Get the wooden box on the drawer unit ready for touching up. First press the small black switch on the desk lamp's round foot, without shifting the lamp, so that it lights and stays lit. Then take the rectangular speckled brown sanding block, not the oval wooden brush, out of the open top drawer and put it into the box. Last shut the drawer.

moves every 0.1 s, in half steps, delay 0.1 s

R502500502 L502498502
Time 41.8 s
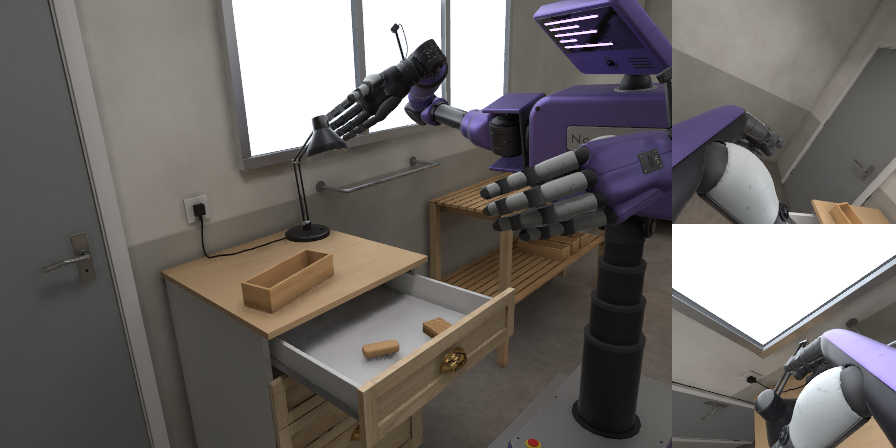C517 R501531647426533441456543579168t526482716i537682718m507683719r478684713l451681680e591543769 L581558469430539559567508574168t526518716i537318718m507317719r478316713l451319680e715638440

R501494504e464490483 L502494502
R503486505e474474486 L504484503e501492504
R505474505e479458489 L504472503e501480504
R505462505e479444489 L504462503e503468505
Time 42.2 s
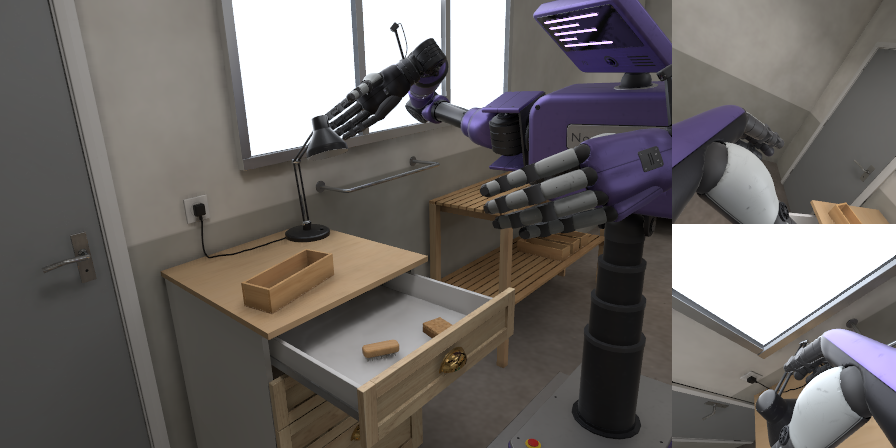C517 R501530647426533441456543579168t526482716i537682718m507683719r478684713l451681680e593541769 L581556469430539560567508574168t526518716i537318718m507317719r478316713l451319680e715637440

R503454505500500500500e476438486 L504454503e503458505
R503448505e472436486 L504446503e500452502
R504444503e468438483 L502444502e496450499
R504452503e468446485 L502452502e500456502
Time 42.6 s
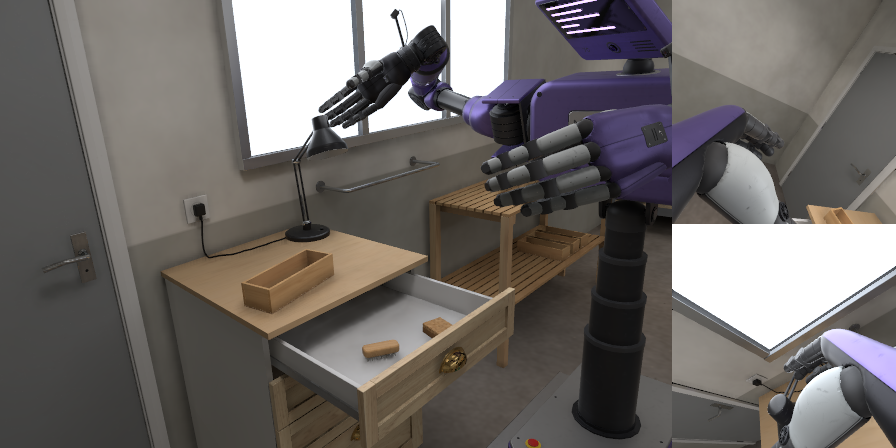C517 R501519648426533441456543579168t526482716i537682718m507683719r478684713l451681680e596528770 L581546469430539560567508574168t526518716i537318718m507317719r478316713l451319680e715627440

R501456504e466450485 L502456500e501460504
R501460504e470450485 L502460502e505464507
R503458505e468448485 L502456502e503462507
R503456505e466448485 L504456503e503462507
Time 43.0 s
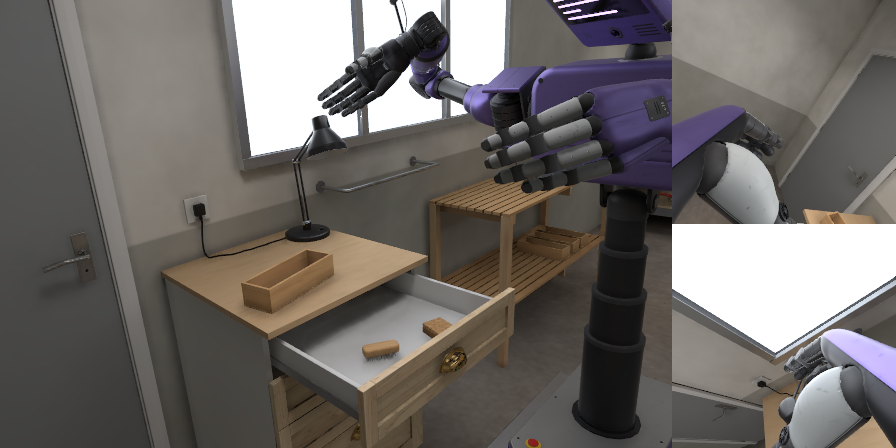C517 R501510648426533441456543579168t526481716i537682718m507683719r478684713l451681680e597517771 L581536469430540560567507574168t526518716i537318718m507317719r478316713l451319680e715617440

R501454504e464448483 L504454503e501460506
R502456502e462448482 L502456502e501460504
R504460503e462450482 L502458502e503462505
R503458505e464450483 L502460500e503464507
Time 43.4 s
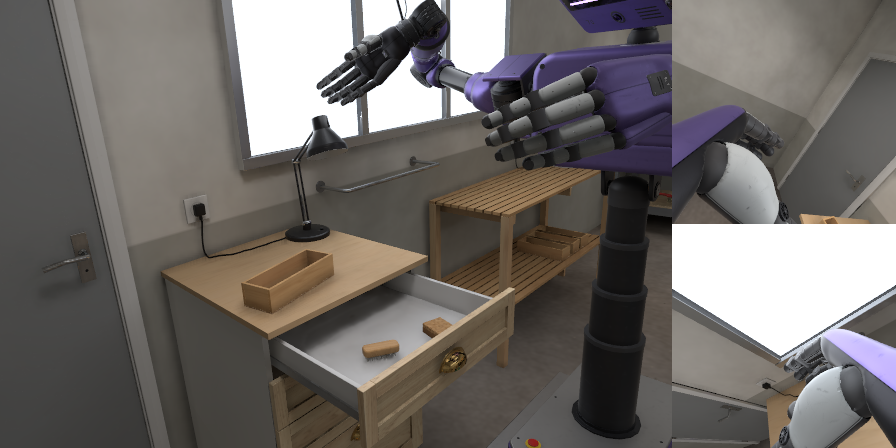C517 R501501647426533441456543579168t526481716i537682718m507683719r478684713l451681680e599506771 L581527469430539559567508574168t526518716i537318718m507317719r478316713l451319680e716608441

R503456505e462448482 L502456502e501462506
R501454504e462444482 L502454502e499460504
R502458502e462446482 L502458502e501462504
R504458503e462448482 L504460503e501464504
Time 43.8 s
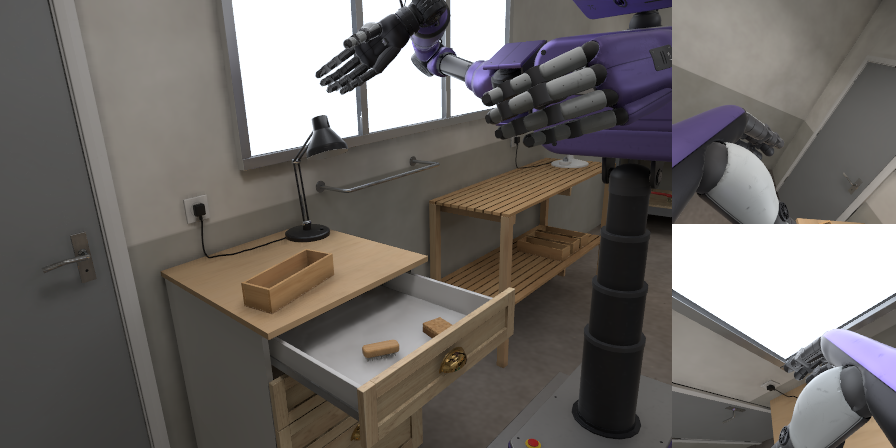C517 R501492648426533441456543579168t526481716i537682718m507683719r478684713l451681680e600495772 L581518469430539559567508574168t526518716i537318718m507317719r478316713l451319680e716599441

R503460505e462448482 L504460503e501464504
R503460505e464446483 L504458503e501464504
R501466504e466446483 L502464502e503468507
R501474504e466452483 L502476502e505476509
